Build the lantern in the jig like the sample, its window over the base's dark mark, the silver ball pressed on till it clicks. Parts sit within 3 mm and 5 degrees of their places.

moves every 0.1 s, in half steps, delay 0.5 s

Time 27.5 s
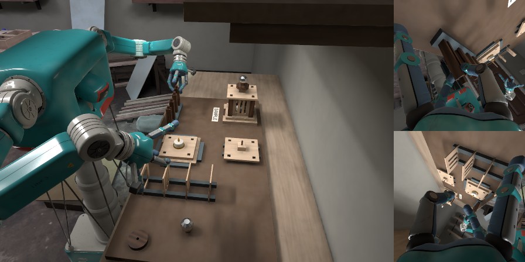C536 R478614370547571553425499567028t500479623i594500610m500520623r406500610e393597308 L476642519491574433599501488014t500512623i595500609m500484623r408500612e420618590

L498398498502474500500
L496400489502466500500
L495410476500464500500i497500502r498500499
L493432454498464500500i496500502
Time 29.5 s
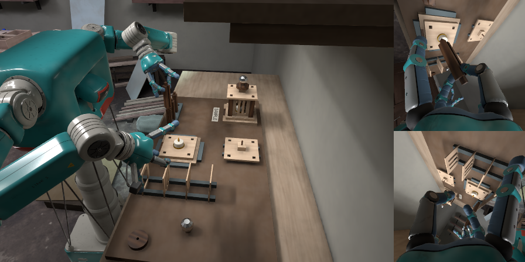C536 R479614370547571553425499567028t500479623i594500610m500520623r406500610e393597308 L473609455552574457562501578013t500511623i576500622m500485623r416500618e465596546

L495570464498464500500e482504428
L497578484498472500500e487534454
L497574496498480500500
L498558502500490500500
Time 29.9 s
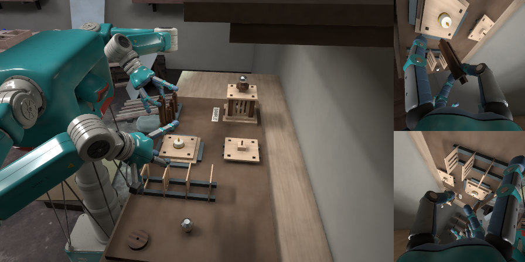C536 R478614370547571553425499567028t500479623i594500610m500520623r406500610e393597308 L471612434561574473539501592013t500511623i576500622m500485623r416500618e469583516

L498538500500496500500
L500518500
L498504500
hold
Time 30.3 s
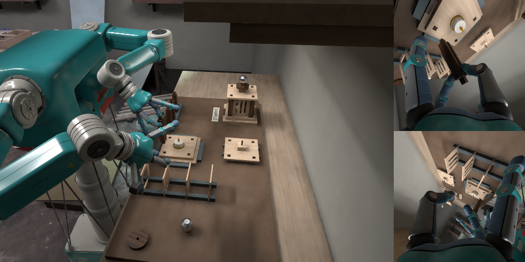C536 R479614370547571553425499567028t500479623i594500610m500520623r406500610e393597308 L470627427566574488517501599013t500511623i576500622m500485623r416500618e465582500

L498496500
hold
L498500498500502502500
L498504498
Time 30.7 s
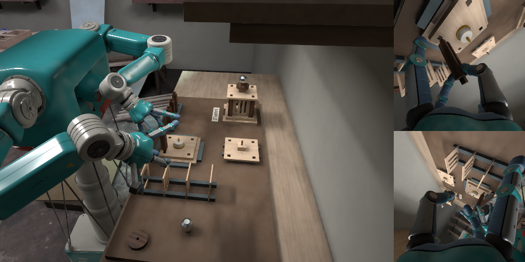C536 R478614370547571553425499567028t500479623i594500610m500520623r406500610e393596308 L470634427567574490513501599013t500511623i576500622m500485623r416500618e464588498

L498508500502500502500
L498510500
L498510500
L498508500
L498508500
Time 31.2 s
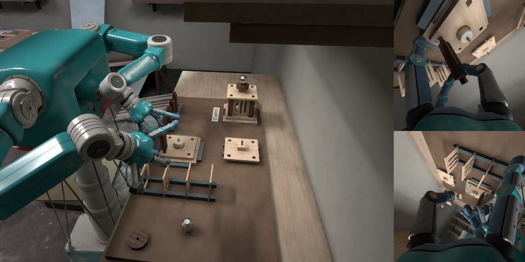C536 R478614370547571553425499567028t500479623i594500610m500520623r406500610e393596308 L470635427566574490514501599013t500511623i576500622m500485623r416500618e464588498

L500508500
L500506500
hold
hold
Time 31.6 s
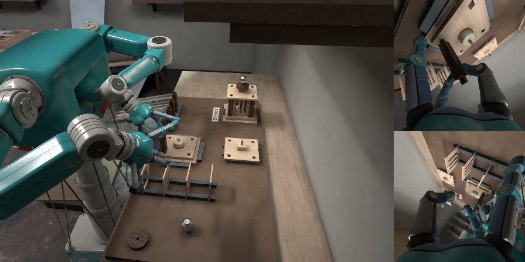C536 R478614370547571553425499567028t500479623i594500610m500520623r406500610e393597308 L470637427566575491514500599013t500511623i576500622m500485623r416500618e464589498

Lt500489494m500516492
Lt500495498m500507497
Lt500501500m500499500
Lt500502500m500498500
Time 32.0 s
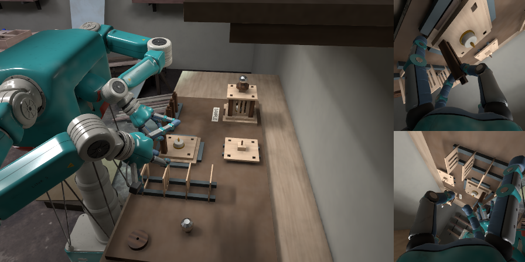C536 R478614370547571553425499567028t500479623i594500610m500520623r406500610e393596308 L470639427566575491514500599013t500511623i576500622m500485623r416500618e464590498

Lt500503500m500497500
Lt500504500m500496500
Lt500513500i509500495m500490500r495500497
Lt500514500i512500493m500490500
Li516500490r491500493
Lt500505500i512500492
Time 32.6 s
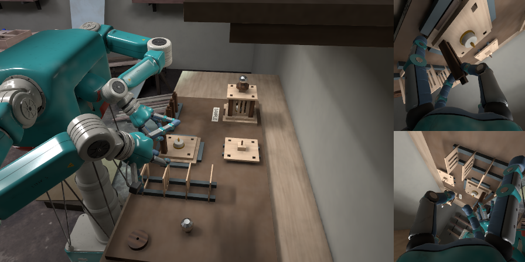C536 R478614370547571553425499567028t500479623i594500610m500520623r406500610e393597308 L470639427566575491514500599017t500513623i576500622m500483623r416500618e464590498

Li509500493r494500495
Li506500495
L498494500r497500497
L488478502r497500498
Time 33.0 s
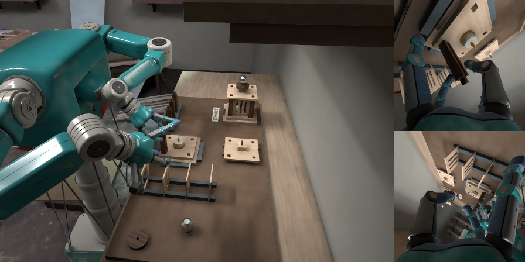C536 R478614370547571553425499567028t500479623i594500610m500520623r406500610e393597308 L470639427566575491514500599035t500524623i581500619m500476623r414500617e464590498

L476454505500502500500e501464496
L477434507500512500500r496500497e505436507
L484424511500524500500r496500496e512432528
Re500498500 L494438530500532500500e516452562
